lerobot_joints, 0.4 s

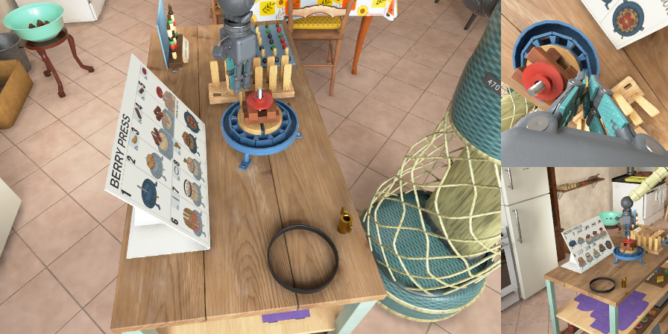R joints 140 38 22 109 -58 -53 19, 702 -312 171, 1 1 -100, 31 -95 -1, 8. Torso joints 645. Base. Camera 908 414 726, -19 -61 -77, -95 32 -1
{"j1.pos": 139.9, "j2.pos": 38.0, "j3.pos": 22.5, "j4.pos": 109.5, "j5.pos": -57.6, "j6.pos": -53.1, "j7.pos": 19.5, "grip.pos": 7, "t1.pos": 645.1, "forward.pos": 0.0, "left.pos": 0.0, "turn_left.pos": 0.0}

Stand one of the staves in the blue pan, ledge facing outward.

{"j1.pos": 139.8, "j2.pos": 38.0, "j3.pos": 22.3, "j4.pos": 109.5, "j5.pos": -57.6, "j6.pos": -52.9, "j7.pos": 19.4, "grip.pos": 16, "t1.pos": 644.8, "forward.pos": 0.0, "left.pos": 0.0, "turn_left.pos": 0.0}
